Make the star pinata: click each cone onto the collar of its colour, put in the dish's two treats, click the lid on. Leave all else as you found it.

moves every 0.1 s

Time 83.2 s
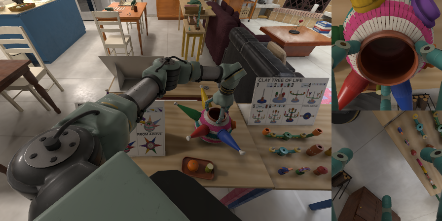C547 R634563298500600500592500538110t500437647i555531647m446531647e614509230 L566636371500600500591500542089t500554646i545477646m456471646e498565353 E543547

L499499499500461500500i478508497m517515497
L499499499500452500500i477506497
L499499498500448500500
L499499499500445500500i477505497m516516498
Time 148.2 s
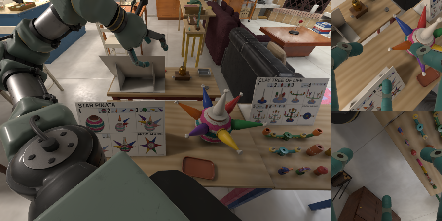C547 R634563299500600499592500538110t500437647i555531647m446531647e615509231 L489553371549570552587464467079t500547646i542476646m459476647e400547337 E543547

hold
hold
hold
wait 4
L501498498
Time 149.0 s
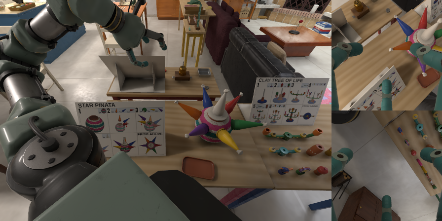C547 R634563299500600499592500538110t500437647i555531647m446531647e615509231 L488552371549570553587464467079t500547646i542476646m459476647e399546335 E543547

hold
hold
hold
hold
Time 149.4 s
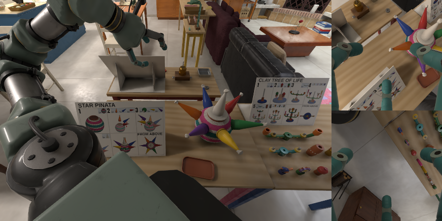C547 R634563299500600499592500538110t500437647i555531647m446531647e615509231 L488552371549570553587464467079t500547646i542476646m459476647e399547336 E543547

hold
hold
hold
L500499498
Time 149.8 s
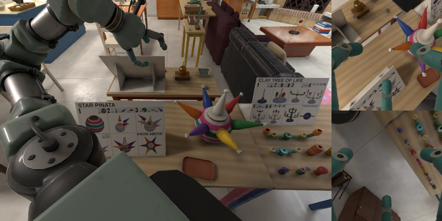C547 R634563299500600499592500538110t500437647i555531647m446531647e615509231 L488552371549570553587464467079t500547646i542476646m459476647e399547336 E543547

done
